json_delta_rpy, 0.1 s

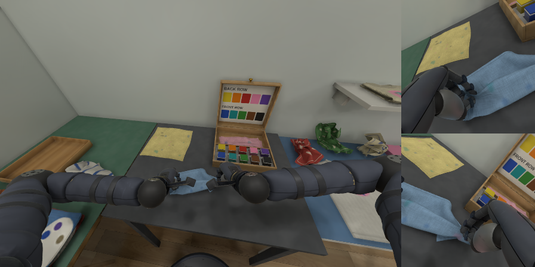R 419 -48 861, 6 17 -98, 98 15 9, 0, tips 14 48 121, 22 52 124, 4 55 125, -10 43 56, -22 42 51. L 401 132 826, 6 -15 -99, -97 -25 -3, 0, tips 18 -46 121, 26 -57 125, 4 -49 121, -10 -43 56, -22 -42 51. Base. Head 5 42. Camera 134 7 1371, 74 7 -67, 9 -100 0

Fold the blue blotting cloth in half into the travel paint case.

{"right": {"position": {"x": 0.1, "y": -0.1, "z": 1.3}, "rotation": {"roll": -0.5, "pitch": 0.0, "yaw": -0.5}}, "left": {"position": {"x": 1.0, "y": 0.1, "z": 4.4}, "rotation": {"roll": 0.0, "pitch": 0.0, "yaw": -0.5}}}
